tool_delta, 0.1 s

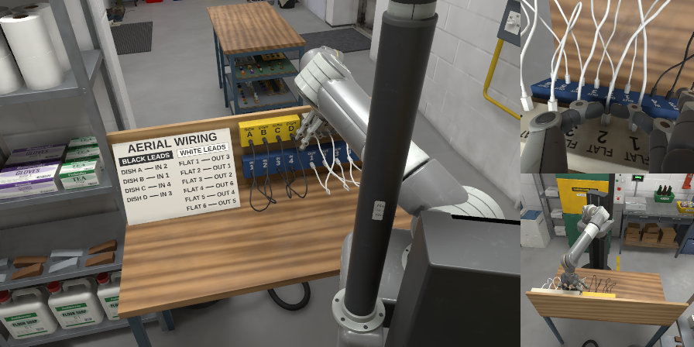R 215 722 1194, 10 99 10, -96 12 -27, 9, tips 0 -18 157, 30 116 164, 0 14 159, -30 115 165. Base. Camera 944, -3 59 80, 100 4 0

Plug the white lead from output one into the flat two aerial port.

R500502499500500500511t500496500i500507495m500506502r500505496 B500500500
